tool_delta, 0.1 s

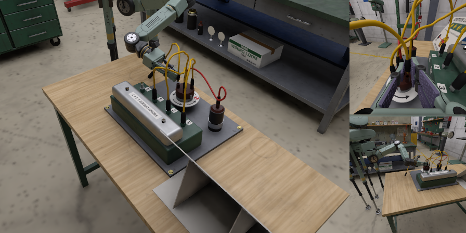R 8 694 1032, 77 28 -58, -61 1 -79, 14. Base. Camera 864, 1 67 74, 100 -1 0

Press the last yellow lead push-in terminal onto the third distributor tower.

R496500501500500500486 B500500500
